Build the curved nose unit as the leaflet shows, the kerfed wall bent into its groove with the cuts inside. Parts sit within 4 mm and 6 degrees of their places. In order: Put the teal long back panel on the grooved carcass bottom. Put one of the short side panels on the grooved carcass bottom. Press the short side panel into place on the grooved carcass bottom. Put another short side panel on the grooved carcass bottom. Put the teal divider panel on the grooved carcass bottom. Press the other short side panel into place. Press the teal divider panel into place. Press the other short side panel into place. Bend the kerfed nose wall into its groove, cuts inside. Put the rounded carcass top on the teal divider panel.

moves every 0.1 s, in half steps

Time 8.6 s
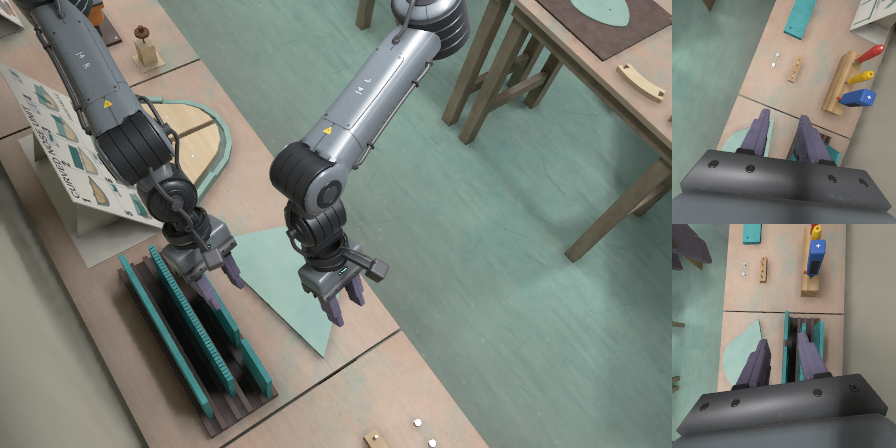C561 R470731339534588466429500429040e409657423 L519732332530591470429500430040e543642408

B503502442
B503501449
L500500500 B502501457
B501501466
B501501476
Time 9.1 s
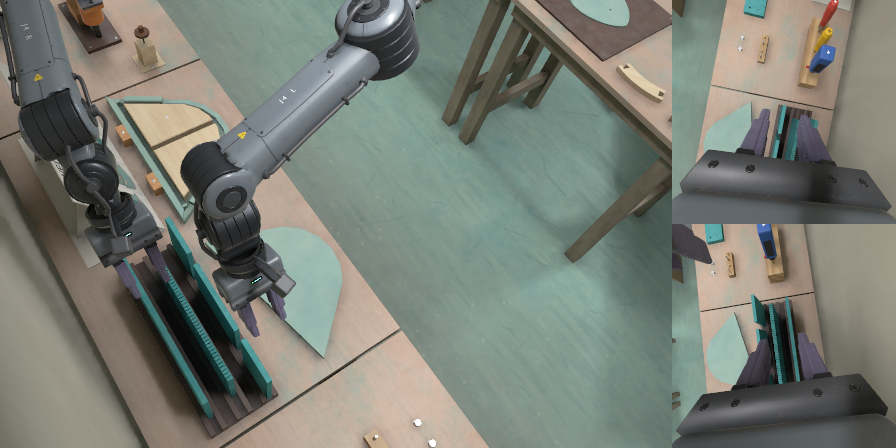C561 R444731342528588461419500442040e396657436 L491732328525591466419500442040e524642397

B501501487
hold
hold
hold
hold
R500500500 L500500500
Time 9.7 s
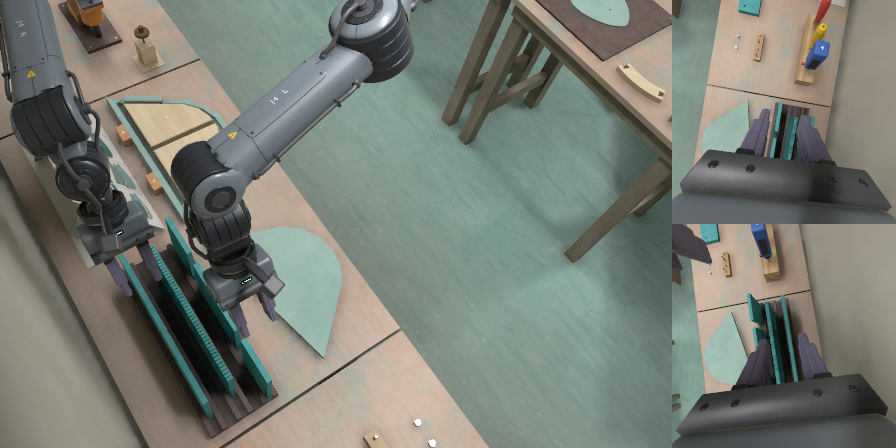C561 R440731343527588460418500443040e394657438 L488732327524591465417500444040e522642396

R500504500 L500504500
R500514500e500516500 L500514500e500516500
R500528500e500530500 L500528500e500528500
R500540502e500538500 L500540502e500538500
R500546500e502540500 L500546500e498542500
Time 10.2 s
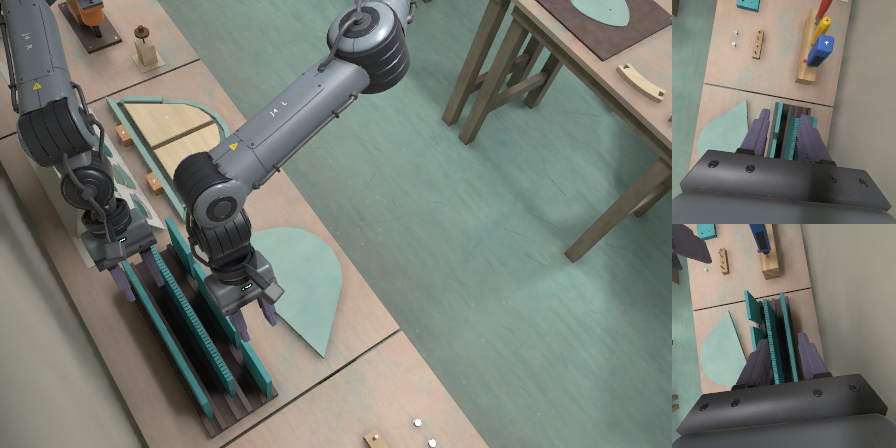C561 R440739343527588460418500443040e394662438 L487739327524591465417500444040e522647396

R500546500e502542500 L500546500e498544500
R500542500e500540500 L500542500e498542500
R500542500e500542500 L500542500e500542500
R500538500e500540500 L500540500e500540500
R500536500e500536500 L500536500e500536500
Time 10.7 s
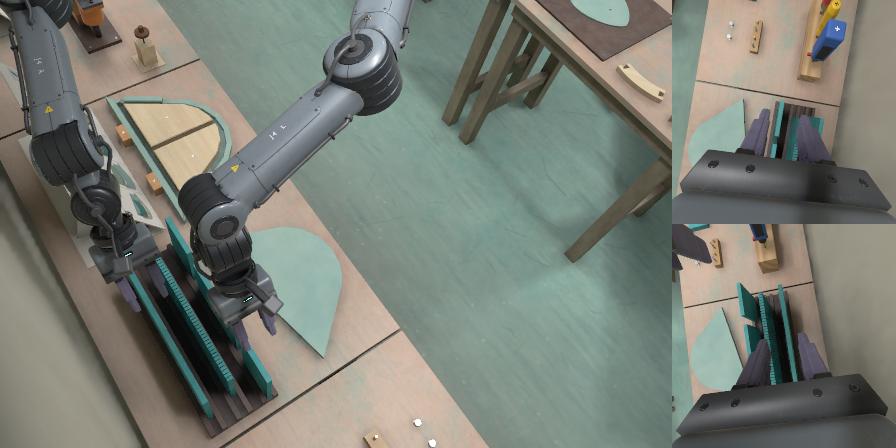C561 R440750343527588460418500443040e395674438 L488751327524591465417500444040e522659396

R500536498e500536500 L500536500e500536500
R500536500e500538500 L500536500e500538500
R500536502e498536500 L500536500e500536500
R500536500e498536500 L500536500e500536500
R500540500e500540500 L500540500e500540500
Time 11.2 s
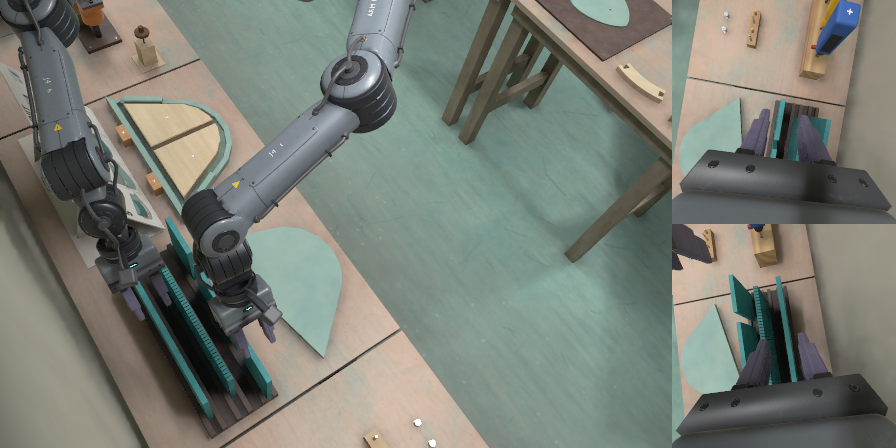C561 R440760343527588460418500443040e395684438 L487760327524591465417500444040e522669396

R500540500e500540500 L500540500e500540500
R500538500e500540500 L500538500e500538500
R500538500e500540500 L500538500e500538500
R500538500e500538500 L500538500e500538500
R500534500e498536500 L500534500e502536500
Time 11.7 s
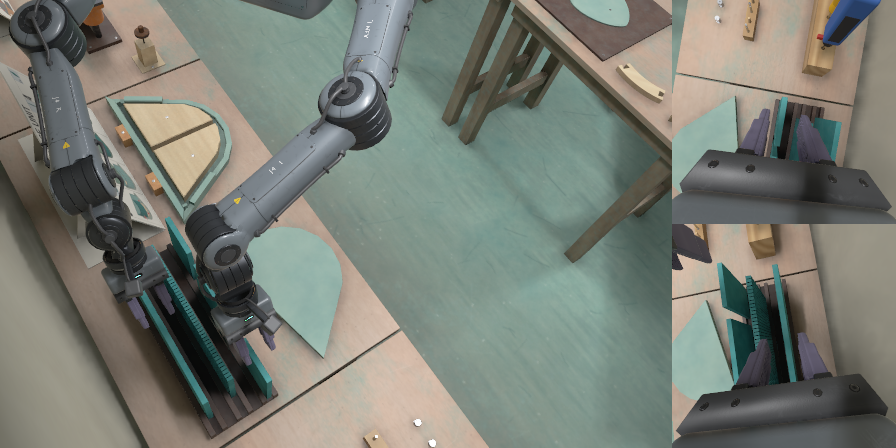C561 R440772343527588460417500443040e395695438 L487772327524591465417500444040e522680396

R500524500e496532499 L500524500e504530499
R500512498 L500512500
hold
hold
hold
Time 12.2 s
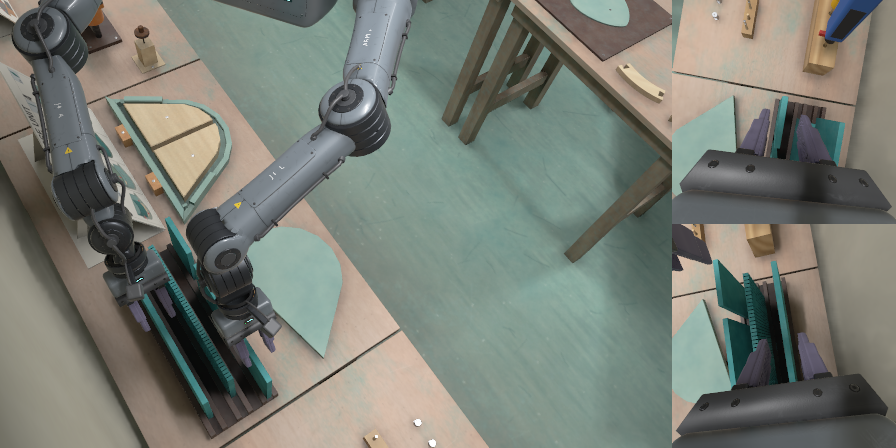C561 R440774343527588460418500443040e394699438 L487774327524591465417500444040e522684396

hold
R500506502 L500506500
R500532502 L502532500
R502562502 L506562501
R505584503 L506582503500498500500
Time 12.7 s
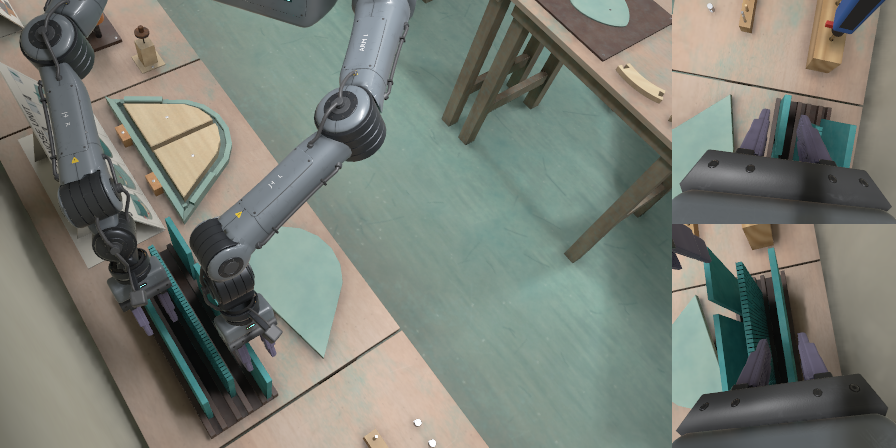C561 R441783343527588460418500443040e396702438 L488783327524591465418500443040e521688396

R504588501 L504586499
R500578500 L502578500
R500560500498500500460 L500562500500500500460
R500534500 L500536500
R500514500500500500500 L500512500
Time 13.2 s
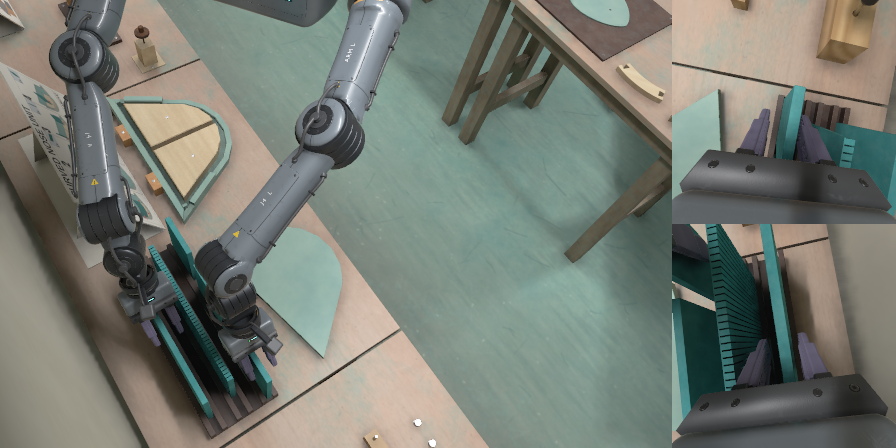C561 R441799343527587460418500443036e405711438 L489799328525591466418500443034e514701400

hold
hold
L500502502
hold
hold
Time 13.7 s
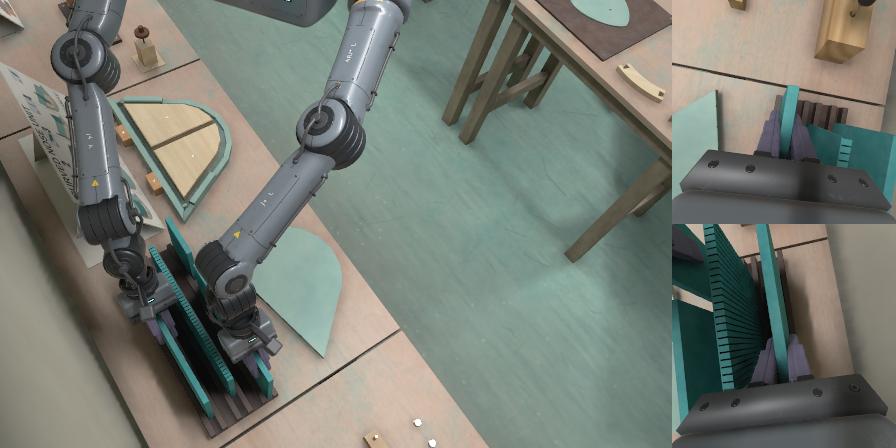C561 R441799343527588460417500444016e406711438 L488799327524591465418499443016e514701400

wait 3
R503500504
hold
hold
R503466504 L502470502
R503428504 L502438502
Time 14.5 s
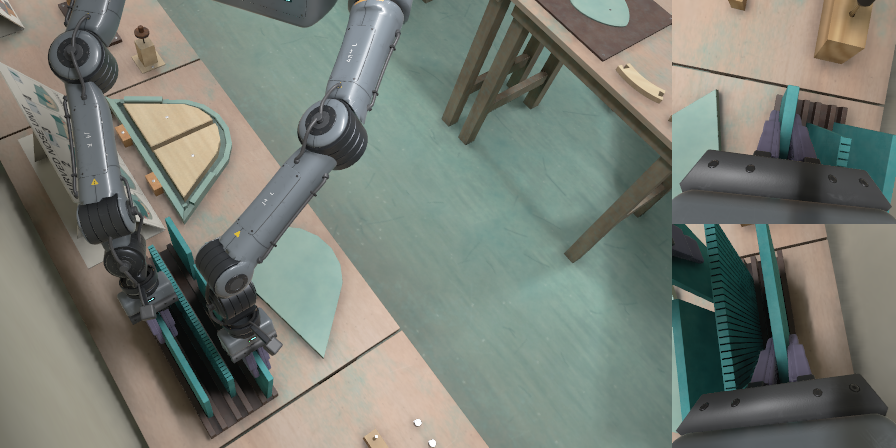C561 R441797344526588460417499444016e403710439 L488797328523591465418499443016e516700399

R504398497 L504410497
R503390494 L502400500500502500500
R497384494 L506398513500512500500
R500388500 L512408531500522500500
R515402518 L518426542500530500500e588432492
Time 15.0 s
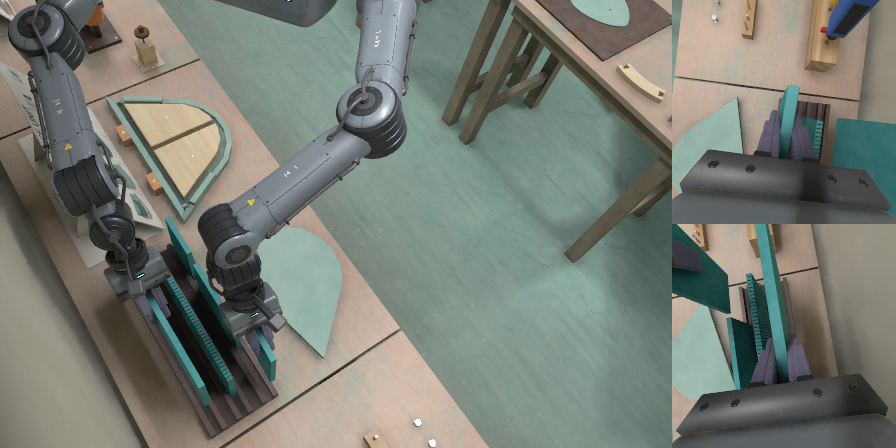C561 R441769344527588460418500443016e393697438 L490772331521590463413500450016e531682394

R530422540500502498500 L519442550502534500500e585440500
R541452563 L514456555502536500500
R548478580500504500500 L504464554502536500500
R534490596500504500500 L494470555502536500500
R512492601500504498500 L486478557500536500500
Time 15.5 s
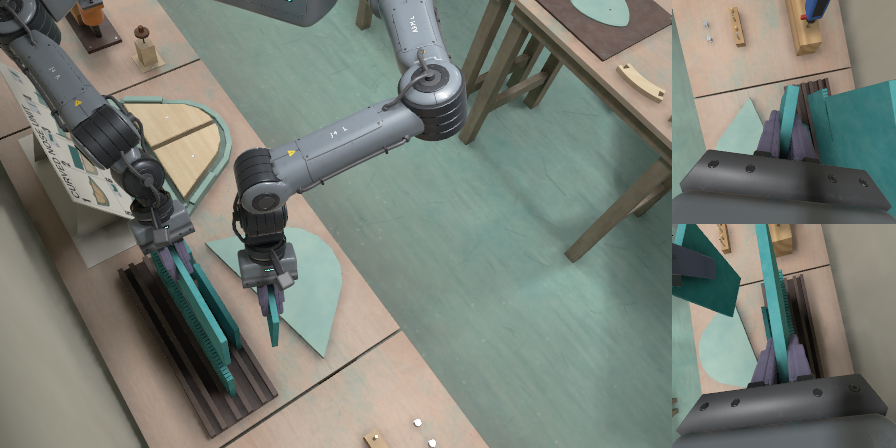C561 R451758362526588459416500446016e381696443 L493760346508591459402501482016e551670396

R484494601502504498500 L476486558500536502500
R467496599502506500500 L470490561500534500500
R457498597500506500500 L466494559500534500500
R454498593500504500500 L462498562502536500500
R459498582502504500500 L462500562502536500500
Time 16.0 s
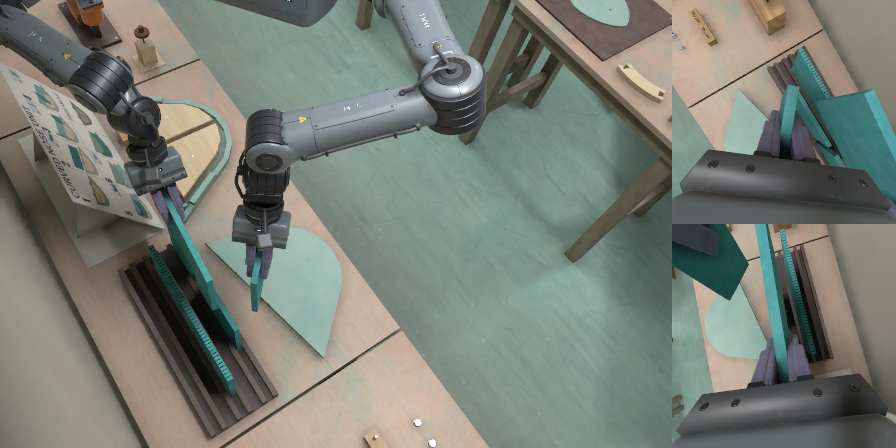C561 R443757390524587458413500450016e363699457 L484758363494591458401500516016e557668397

R467498565 L462498562500534500500e498494500
R481498535 L462498562500534500500e496490501
R493498511 L462500562502536500500
L467500553502532500500
L474498544500524500500
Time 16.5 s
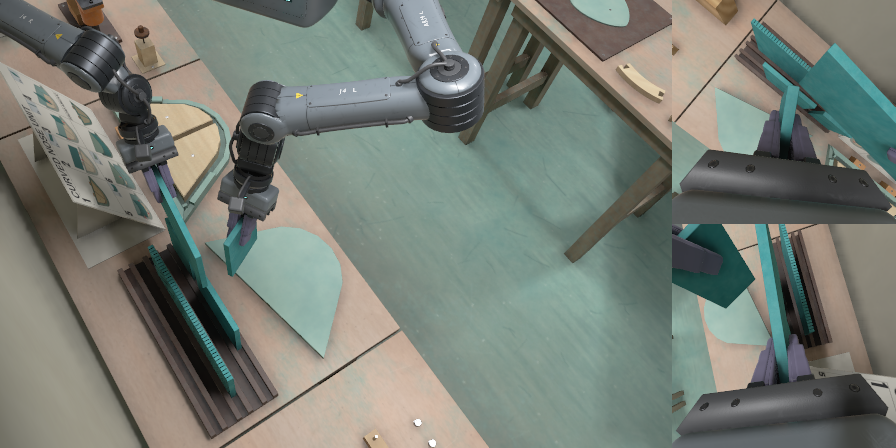C561 R439757399524588458413501451016e358699463 L474758379481591463412501547016e555667397

L484500527500514500500
hold
hold
L502498498500500502500
L500498500
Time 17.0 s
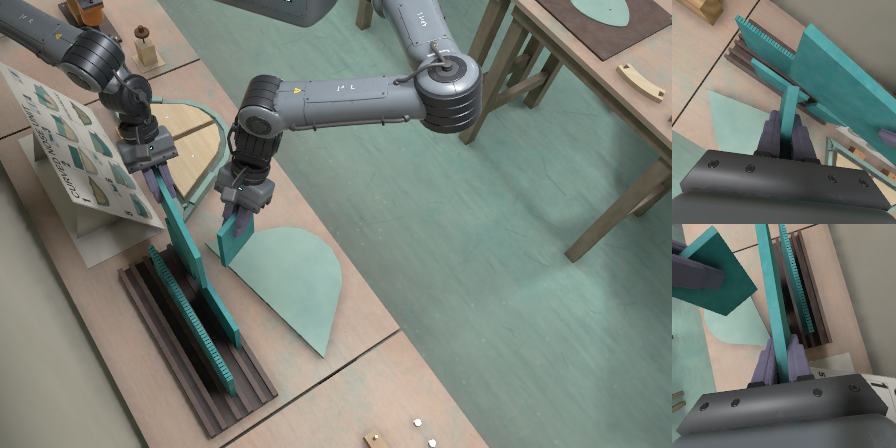C561 R439757399524588458413501451016e358699463 L472758383478591464415500552016e555668397

hold
hold
hold
R498498498
R497498496
hold
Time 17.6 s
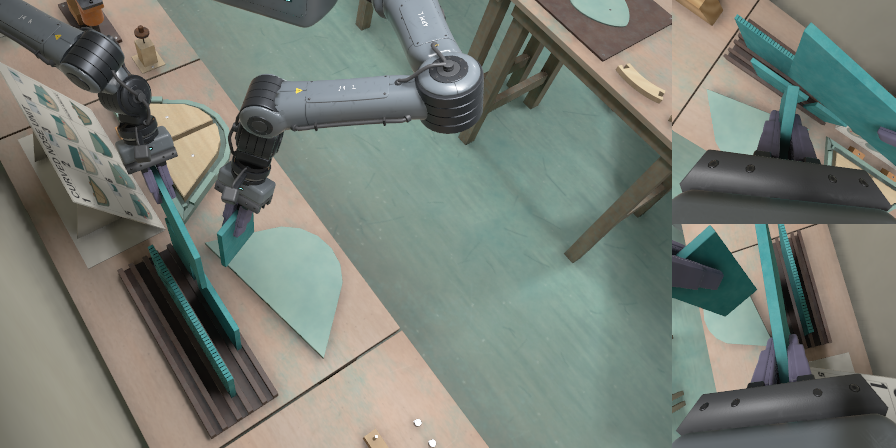C561 R438757399524588458413501451016e358699463 L472758383478591464415500552016e555668397

hold
hold
R502498502498502500500 L502488502
R504498501 L502476502498500500500
L502482500
R500496500500502500500
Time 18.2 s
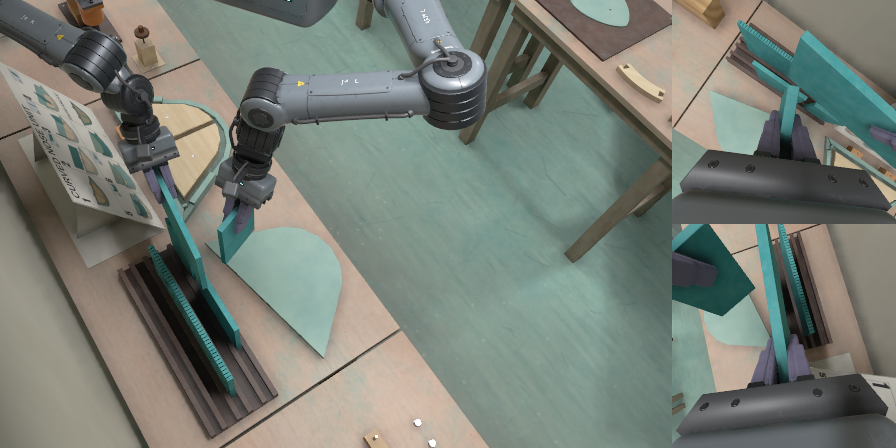C561 R439757399523587457412500452016e358699462 L473754383478590464415500552016e556666397

hold
R500498500
hold
L500498500
B498498501
B492493502
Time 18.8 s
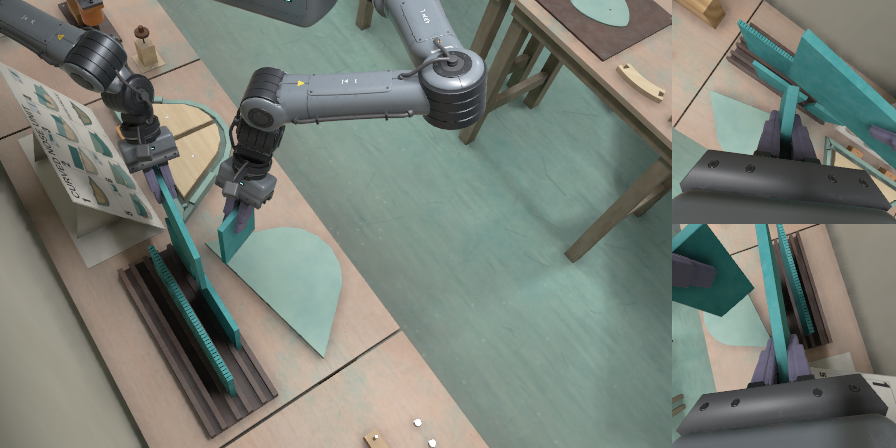C561 R439757399523587457412500453016e358699462 L473754383478590464415500552016e556666398

B484486504
B476478506
B468471508
B462466509
B458462510
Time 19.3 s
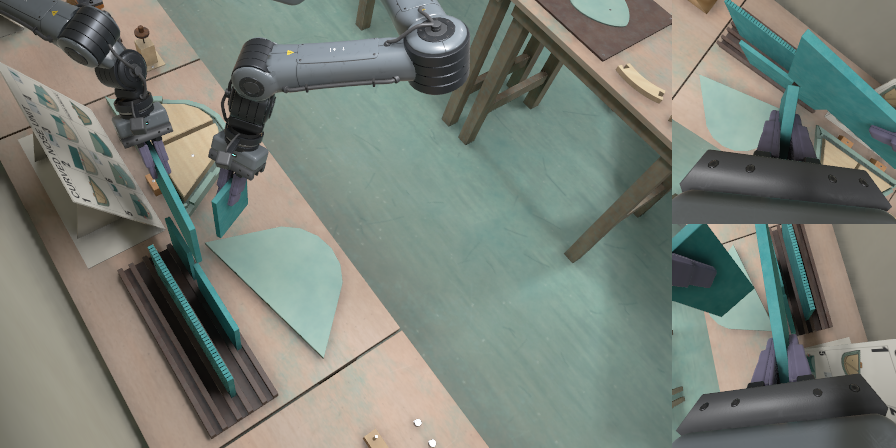C561 R434757415524587458413500451016e351699477 L468754401479591463413500550016e551666417

B454458511
B452456512
B452456512
B454458512
B456460511
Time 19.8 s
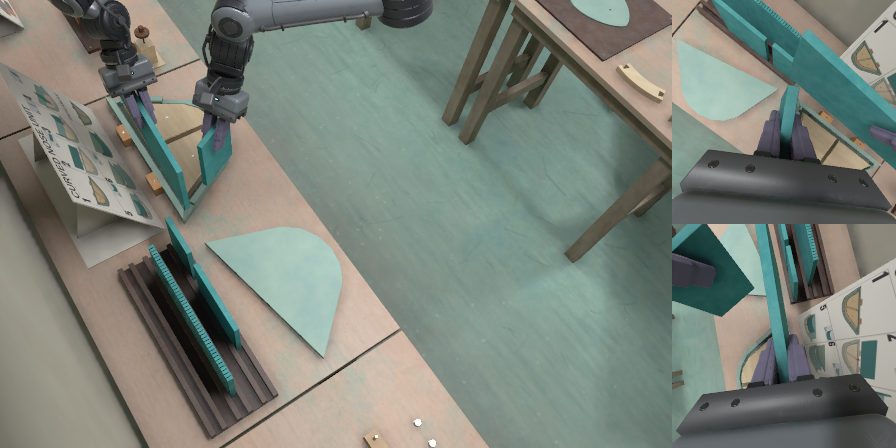C561 R423758445526587459415500447016e337699503 L457754432481591462411500546016e539666452

B460464510
B465469508
B472475507
R501496496 B479481505
B488488503
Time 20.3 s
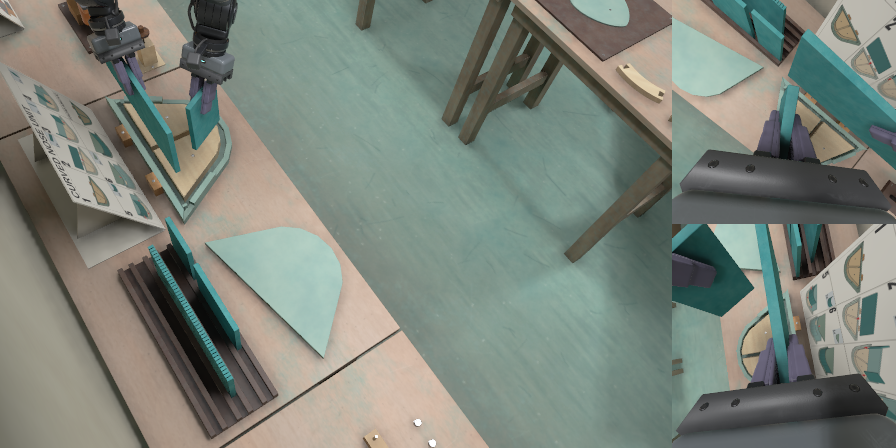C561 R414758466527587460417500444016e328699520 L449754453482591462410500543016e531666475

hold
L501498496
hold
hold
hold
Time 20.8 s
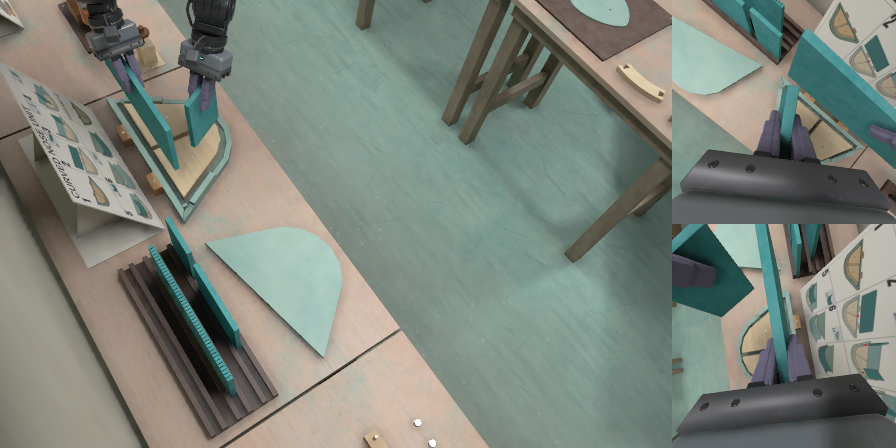C561 R414757466527587460417500444016e327699521 L449754454482591462410500543016e530666477

hold
R500502500
R498524502 L500502498
R497548505498500498500 L500506498
R495568507495500497500 L498510498
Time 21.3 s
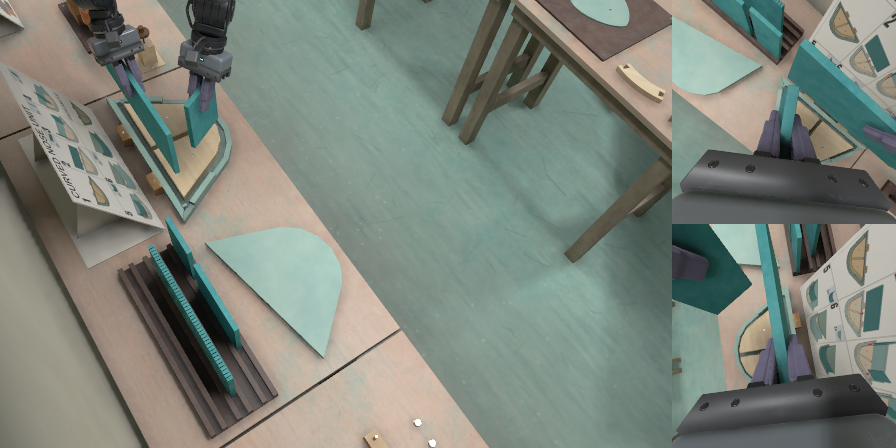C561 R414763467528587459417500444016e326703523 L449755454482591462410500543016e530666477

R493580509 L497514496
R493584509498500498500 L497516494
R495582507495498497500 L497518492
R495572507 L495522493
R495556505498500500500 L495526493
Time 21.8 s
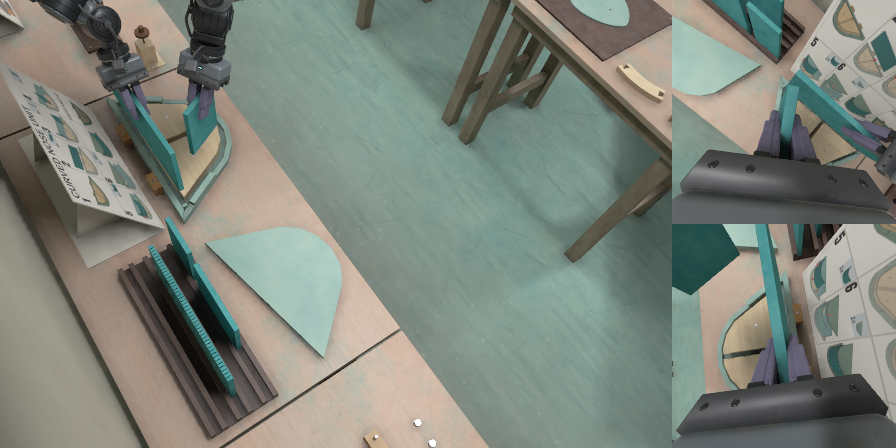C561 R412786469530585457418500443016e324715532 L448760453482591462410500543016e529670476

R498542500 L496530488
R500532500 L494536489
R499522504 L494540489
R497514506 L492544487
R497512508 L492546487
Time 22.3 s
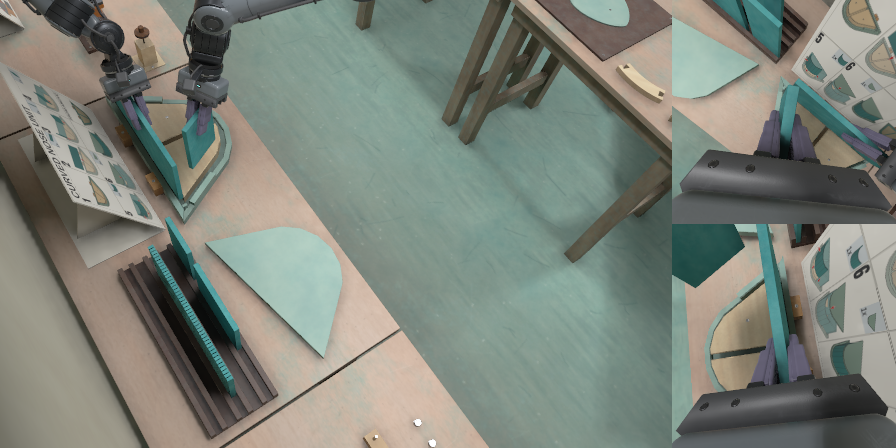C561 R411794469529585457417499444016e325719534 L446771449482591462410500543016e526677474

R501508504 L492548487
R504510497502500498500 L494546487e487524496
R505514495504500501500 L492544489e485518494
R507514495504500501500 L494542489
R506518497505500503500 L494538489
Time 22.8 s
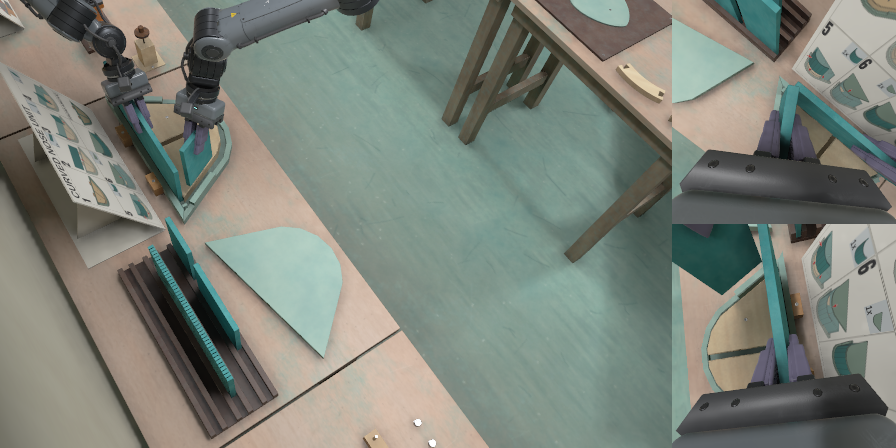C561 R412796468528586458417499444016e326719532 L444784446482591462410500543016e522684473

R504520497 L497536494
R504524497504500501516 L503534495
L504532497
R506522499 L502528498
L501524496
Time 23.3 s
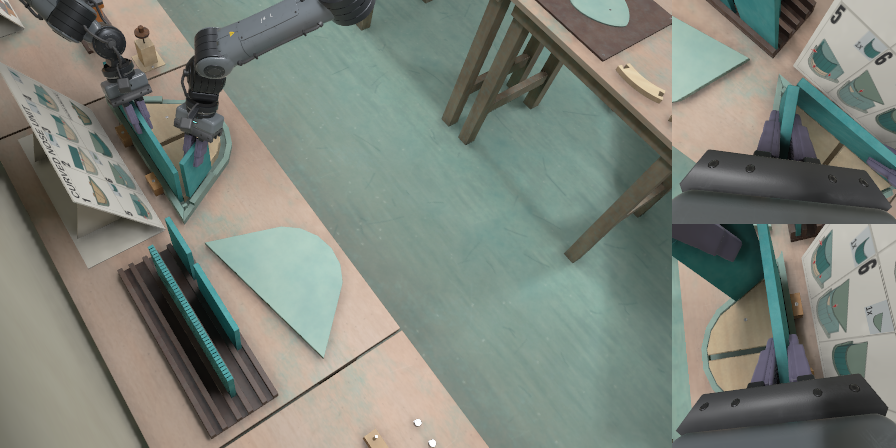C561 R412797468528587459417500444022e327720532 L443794444482591462410500543016e520690473

L501518494500500500516
hold
R502504498500500500500
R502502498
hold
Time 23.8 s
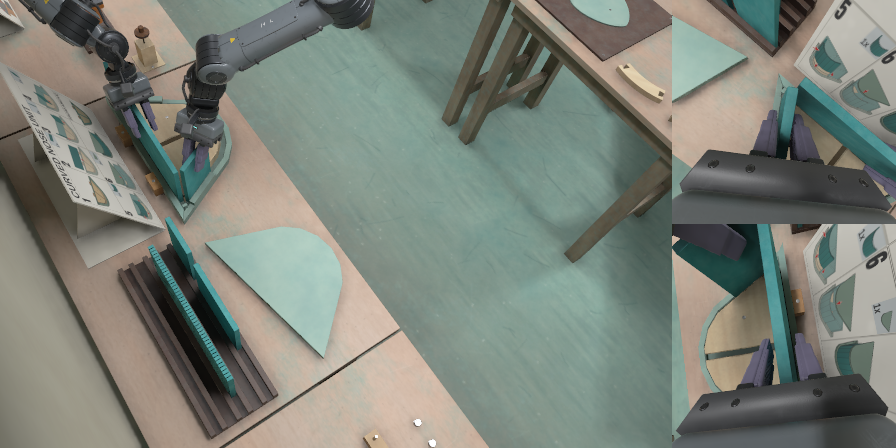C561 R412799468527588461417500443032e328720531 L443796444481591462410500543029e519691473

hold
hold
hold
hold
R500502500498500498468 L500500500500500500468
